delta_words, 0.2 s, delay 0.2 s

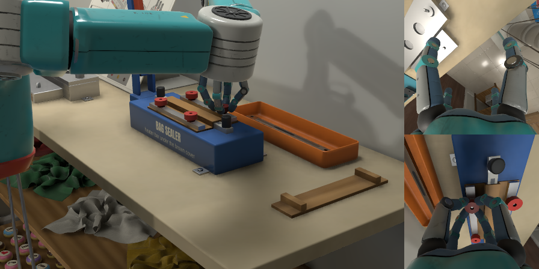R 31 408 1237, 0 100 0, -96 0 28, 18, tips 0 -15 123, 16 0 122, 0 16 123, -15 0 122. L -423 305 1494, 0 100 0, 63 0 -78, 126, tips 0 73 123, 73 0 123, 0 -73 123, -73 0 123. Camera 495, -1 35 94, 100 2 0

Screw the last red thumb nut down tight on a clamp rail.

R up 1 ccw 2 close 14t500510495i486500493m500485493r514500493 L right 0 tipaway 0
